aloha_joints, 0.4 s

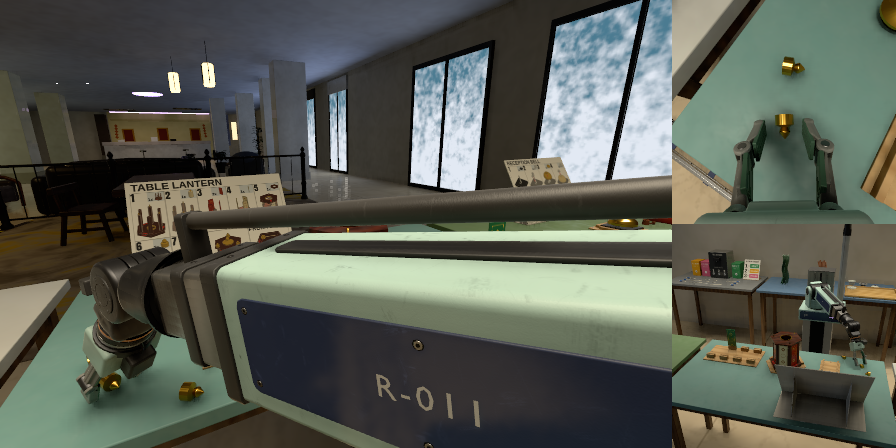R joints -32 81 32 32 2 -46 -2, 599 347 26, 48 32 -82, 55 -83 -1, 46. Torso joints 663. Camera 102 209 365, 87 -42 -26, -43 -90 -2
[-0.556, 1.417, 0.032, 0.032, 0.028, -0.805, -0.039, 0.48, 0.663]

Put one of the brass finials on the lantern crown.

[-0.555, 1.409, 0.034, 0.034, 0.033, -0.799, -0.046, 0.16, 0.663]
